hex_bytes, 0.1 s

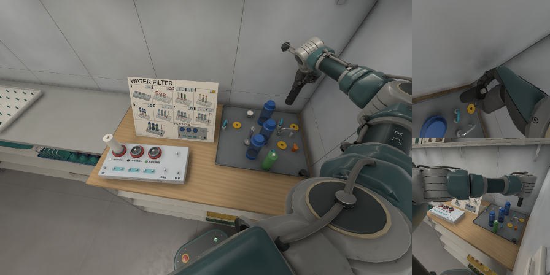R 426 490 623, 1 100 1, 81 -1 59, 32, tips 15 23 124, 24 70 125, 6 71 125, -10 42 57, -22 41 51. Base. Head -27 56. Camera 725, 0 83 56, 100 0 0

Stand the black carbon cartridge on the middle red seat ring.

85A72E746800800800D32800800800800800800800800800800800800800800800800800800800800
